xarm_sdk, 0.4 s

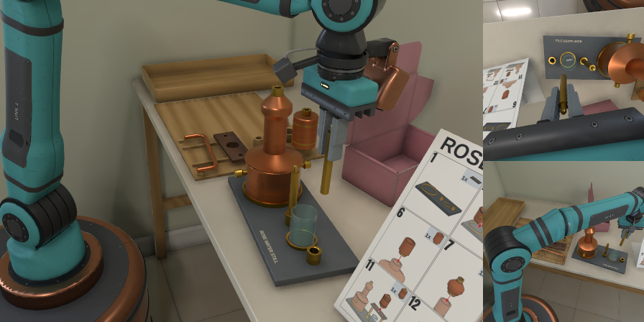R 603 -434 203, 0 1 -100, -27 96 1, 13. Camera 324 -1004 531, 21 84 -49, 97 -23 2
arm.set_servo_cartesian([603.1, -433.6, 202.6, 179.7, 0.2, -164.2])
arm.set_gripper_position(104)

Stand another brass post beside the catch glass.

arm.set_servo_cartesian([580.6, -471.7, 134.4, 180.1, 0.2, -163.4])
arm.set_gripper_position(3)
